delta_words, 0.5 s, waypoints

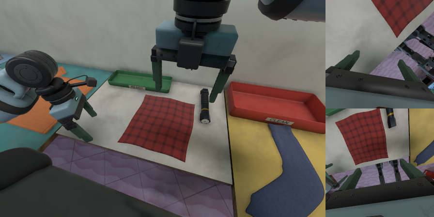R 49 172 203, 0 100 0, 96 0 -29, 110. L -252 350 230, 21 97 -10, 30 -16 -94, 110. Base. Head 17 49. Camera 412, 0 75 66, 100 0 0

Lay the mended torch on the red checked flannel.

L right 62 up 14 near 12 tipaway 8 cw 33 tipleft 8 B500500500
